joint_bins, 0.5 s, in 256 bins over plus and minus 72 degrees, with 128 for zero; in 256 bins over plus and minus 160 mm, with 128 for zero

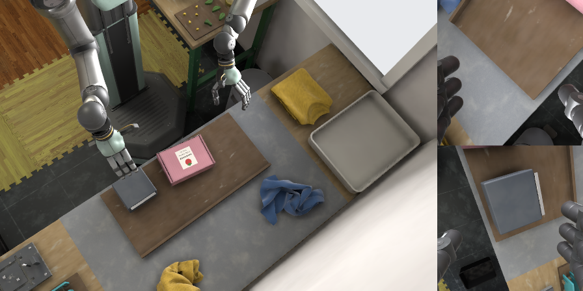R joints -6 -9 17 130 14 -104 -19, 458 -310 239, 33 6 -94, 92 -23 31, 99, tips 0 -59 145, 23 58 147, 0 58 147, -23 58 147. L joints 28 55 -79 116 -1 -48 117, 486 151 129, 59 -23 -78, -74 -54 -40, 99, tips 0 60 145, 23 -57 147, 0 -57 147, -23 -58 147. Torso joints 915. Base. Camera 878 -431 1484, -20 30 -93, 64 76 11

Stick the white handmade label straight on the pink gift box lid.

128 128 128 128 128 128 128 202 128 128 128 128 128 128 128 128 128 128 128 128 117 93 122 98 196 121 145 202 128 128 128 128 128 128 128 128 128 128 128 128 128 128 128 128
